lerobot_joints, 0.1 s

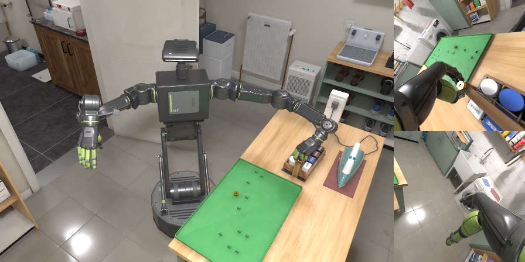R joints 86 57 -40 89 62 -105 27, 521 -396 350, 0 0 -100, 99 -16 0, 96, tips 15 -12 123, 21 106 124, 4 106 125, -13 107 122, -28 104 102. L joints 83 71 -80 43 124 -97 -101, 430 562 128, 3 -2 -100, -26 96 -3, 17, tips 15 -31 124, 24 -64 126, 6 -64 125, -10 -42 56, -22 -41 51. Torso joints 435. Base. Camera 1485 -104 1256, -76 10 -64, 12 99 0
{"right_j1.pos": 85.7, "right_j2.pos": 56.7, "right_j3.pos": -39.9, "right_j4.pos": 89.2, "right_j5.pos": 62.5, "right_j6.pos": -104.7, "right_j7.pos": 26.6, "right_grip.pos": 100, "right_thumb_x.pos": 15.0, "right_thumb_y.pos": -12.0, "right_thumb_z.pos": 123.1, "right_index_x.pos": 21.1, "right_index_y.pos": 105.6, "right_index_z.pos": 124.2, "right_middle_x.pos": 4.0, "right_middle_y.pos": 106.3, "right_middle_z.pos": 125.3, "right_ring_x.pos": -12.5, "right_ring_y.pos": 106.7, "right_ring_z.pos": 121.6, "right_little_x.pos": -28.1, "right_little_y.pos": 104.4, "right_little_z.pos": 102.2, "left_j1.pos": 82.7, "left_j2.pos": 71.4, "left_j3.pos": -79.7, "left_j4.pos": 43.5, "left_j5.pos": 124.0, "left_j6.pos": -97.4, "left_j7.pos": -100.6, "left_grip.pos": 18, "left_thumb_x.pos": 15.3, "left_thumb_y.pos": -31.4, "left_thumb_z.pos": 124.0, "left_index_x.pos": 24.1, "left_index_y.pos": -64.2, "left_index_z.pos": 125.6, "left_middle_x.pos": 6.3, "left_middle_y.pos": -63.6, "left_middle_z.pos": 125.2, "left_ring_x.pos": -9.7, "left_ring_y.pos": -41.9, "left_ring_z.pos": 55.9, "left_little_x.pos": -21.8, "left_little_y.pos": -41.3, "left_little_z.pos": 50.8, "t1.pos": 434.6, "forward.pos": 0.0, "left.pos": 0.0, "turn_left.pos": 0.0}

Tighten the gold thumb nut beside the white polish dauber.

{"right_j1.pos": 86.0, "right_j2.pos": 56.6, "right_j3.pos": -39.8, "right_j4.pos": 89.1, "right_j5.pos": 62.5, "right_j6.pos": -105.0, "right_j7.pos": 26.6, "right_grip.pos": 100, "right_thumb_x.pos": 14.9, "right_thumb_y.pos": -12.0, "right_thumb_z.pos": 123.1, "right_index_x.pos": 21.1, "right_index_y.pos": 105.6, "right_index_z.pos": 124.3, "right_middle_x.pos": 3.9, "right_middle_y.pos": 106.3, "right_middle_z.pos": 125.3, "right_ring_x.pos": -12.6, "right_ring_y.pos": 106.7, "right_ring_z.pos": 121.6, "right_little_x.pos": -28.2, "right_little_y.pos": 104.3, "right_little_z.pos": 102.2, "left_j1.pos": 85.0, "left_j2.pos": 67.6, "left_j3.pos": -82.2, "left_j4.pos": 37.1, "left_j5.pos": 123.1, "left_j6.pos": -102.8, "left_j7.pos": -107.9, "left_grip.pos": 3, "left_thumb_x.pos": 15.3, "left_thumb_y.pos": -37.4, "left_thumb_z.pos": 123.0, "left_index_x.pos": 23.1, "left_index_y.pos": -60.2, "left_index_z.pos": 124.6, "left_middle_x.pos": 6.3, "left_middle_y.pos": -60.6, "left_middle_z.pos": 124.2, "left_ring_x.pos": -9.7, "left_ring_y.pos": -42.9, "left_ring_z.pos": 55.9, "left_little_x.pos": -21.4, "left_little_y.pos": -41.3, "left_little_z.pos": 50.7, "t1.pos": 433.2, "forward.pos": 0.1, "left.pos": 0.0, "turn_left.pos": 0.0}
